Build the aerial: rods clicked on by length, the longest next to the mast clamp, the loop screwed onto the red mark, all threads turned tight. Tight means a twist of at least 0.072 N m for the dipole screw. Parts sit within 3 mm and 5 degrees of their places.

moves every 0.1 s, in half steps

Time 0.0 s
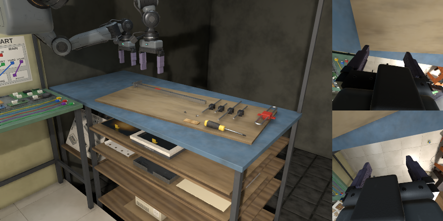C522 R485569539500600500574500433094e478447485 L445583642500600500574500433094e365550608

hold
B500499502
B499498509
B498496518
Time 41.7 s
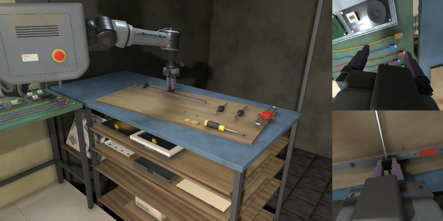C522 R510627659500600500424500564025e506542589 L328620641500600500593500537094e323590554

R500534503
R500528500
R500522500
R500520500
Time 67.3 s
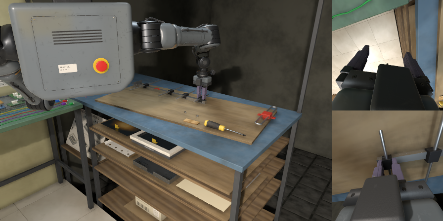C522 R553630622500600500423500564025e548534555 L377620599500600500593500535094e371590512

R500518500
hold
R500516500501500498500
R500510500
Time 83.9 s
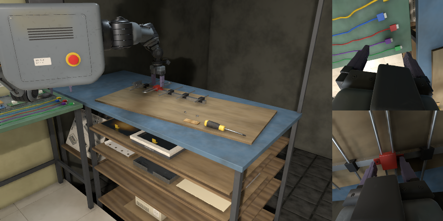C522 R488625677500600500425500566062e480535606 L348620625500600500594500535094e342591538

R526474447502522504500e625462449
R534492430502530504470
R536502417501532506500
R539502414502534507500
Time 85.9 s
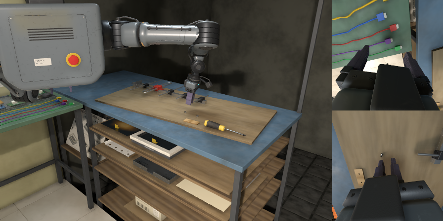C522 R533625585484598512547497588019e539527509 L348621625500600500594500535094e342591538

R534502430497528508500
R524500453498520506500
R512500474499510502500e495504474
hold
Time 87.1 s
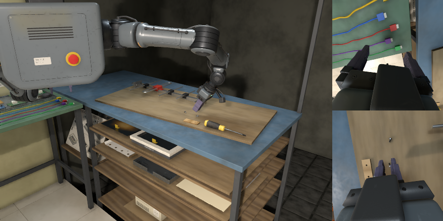C522 R540628572451583527553504585019e537532499 L348620625500600500594500535094e342590538

R505518496537486551500
R504518498526492535500
R504520501512496517500
R501520498
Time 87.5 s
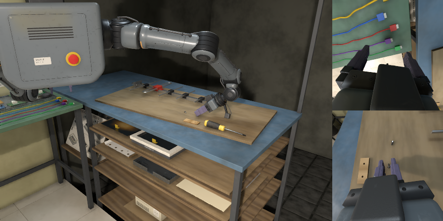C522 R541633572429561536546500589019e539538512 L348620625500600500594500535094e342590538

R500516500
hold
hold
hold
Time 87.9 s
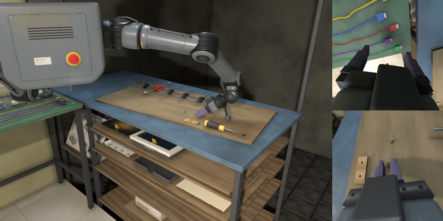C522 R541634572429560536546500589019e539539513 L348620625500600500594500535094e342590538

R500504497500500500481
hold
hold
hold
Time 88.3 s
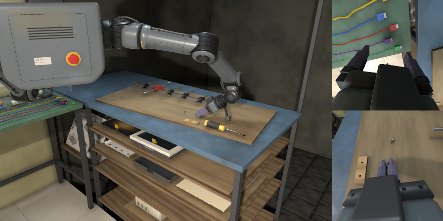C522 R541634572429560536545500589008e539540513 L348620625500600500594500535094e342590538

hold
hold
R498490499
R498476499
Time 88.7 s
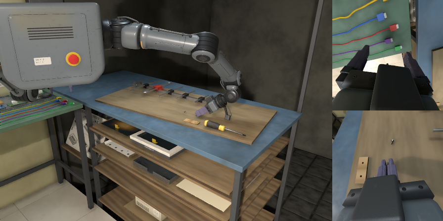C522 R541633572429560536545500589007e539539512 L348620625500600500594500535094e342590538

R498458503502498497500
R495450514508494493500
R484462538518482483500
R472478562531468473500e503494500
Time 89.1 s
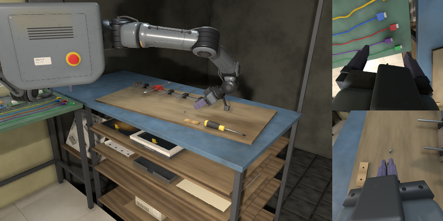C522 R538624577431563536536487593007e539534508 L348620625500600500594500535094e342590538

R465488579540458465500
R461496586543452460500
R462498589543448460500
R463498590543448460500
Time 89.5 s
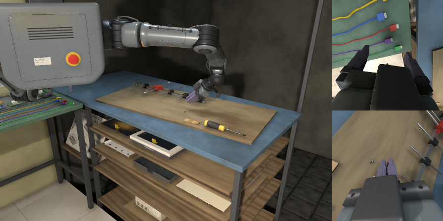C522 R531623594437570533497456590007e540532514 L348620625500600500594500535094e342590538

R463498590540448460500
R461498586538446461500e503492558
R461498586536444462500e503496565
R462496589536442462500
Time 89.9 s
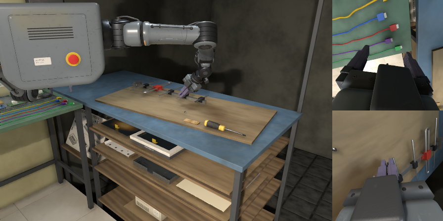C522 R522623613445578531449440561007e541530527 L348620625500600500594500535094e342590538

R462496589534442463500
R463498588531440463500
R463498588531438463500
R463498588528438464500
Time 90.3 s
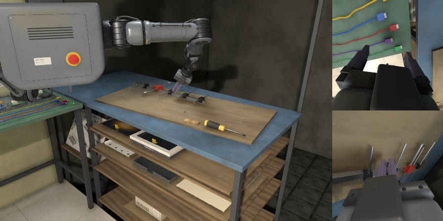C522 R513622635456585528412452507007e538528545 L348620625500600500594500535094e342590538

R461498586525436464500
R460496588524436465500
R462496589523434467500
R463498588521434466500
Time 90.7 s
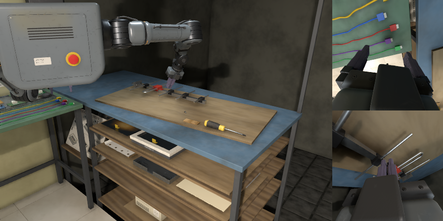C522 R505622652464590525411475461007e530531565 L348620625500600500594500535094e342590538

R464502583519436469500e445506591
R468506574516442472500
R479512554510458480500
R491522525504478488500
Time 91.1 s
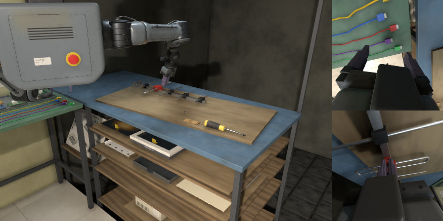C522 R498624669473594522435499424007e518532582 L348620625500600500594500535094e342590538

R497516508
hold
hold
hold
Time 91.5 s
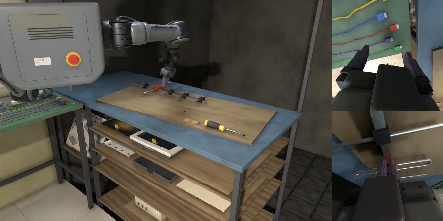C522 R498625669474594522436500424007e516533584 L348620625500600500594500535094e342590538

R492502507
R485506513502500501500
R487508510
R496510502
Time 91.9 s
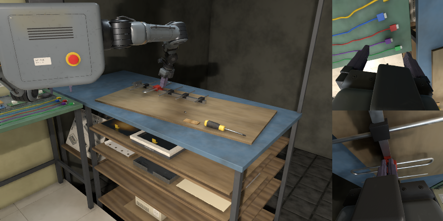C522 R495626671473594523436500424007e515533585 L348620625500600500594500535094e342590538

R500510500
R500510500
R500512500
R500514500
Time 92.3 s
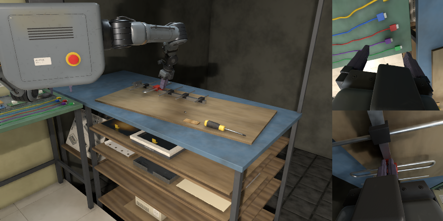C522 R495629671473594522436500424007e514534586 L348620625500600500594500535094e342590538

R500512500
R500510500
hold
hold
R500504500500500500511
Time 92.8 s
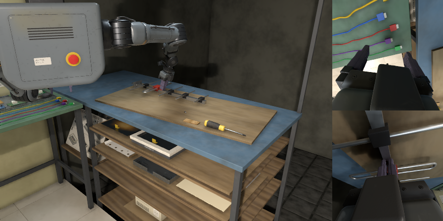C522 R495631671473594523436500424007e514535586 L348620625500600500594500535094e342590538

hold
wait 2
R500500500
hold
hold
